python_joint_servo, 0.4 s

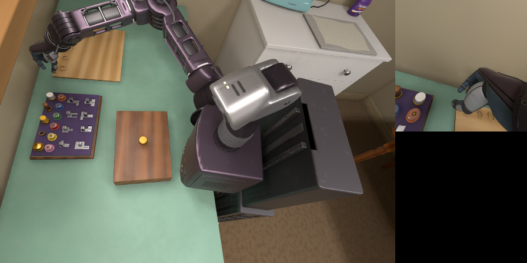R joints 114 52 -120 91 76 -48 60, 607 -249 894, 7 13 -99, 99 -17 4, 10, tips 13 23 104, 13 55 106, 5 37 62, -8 34 55, -18 33 50. Torso joints 524. Base. Camera 195 201 1490, -16 -47 -87, -97 -9 23
arm.servo_j([1.990, 0.903, -2.098, 1.594, 1.318, -0.835, 1.048])
arm.gripper.move(0.010)
arm.move_thumb(0.013, 0.023, 0.104)
arm.move_index(0.013, 0.055, 0.106)
arm.move_middle(0.005, 0.037, 0.062)
arm.move_ring(-0.008, 0.034, 0.055)
arm.move_little(-0.018, 0.033, 0.050)
torso.move(0.524)
base.move(0.000, 0.000, 0.000)

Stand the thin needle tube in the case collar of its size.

arm.servo_j([1.976, 0.989, -2.110, 1.477, 1.255, -0.828, 1.215])
arm.gripper.move(0.011)
arm.move_little(-0.018, 0.033, 0.049)
